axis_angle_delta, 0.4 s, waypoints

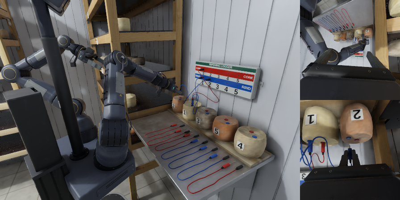R 673 -113 1056, 77 -30 -57, 36 93 0, 12. L 230 105 1292, 52 -63 -58, 77 64 0, 110. Base. Camera -213 -681 1404, 67 65 -36, 68 -73 -5

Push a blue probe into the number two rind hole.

right position: 0.0 -0.1 -1.0; rotation: 0.83 0.37 -0.42 0.2; gripper: 0.0
base: 0.0 0.0 0.0
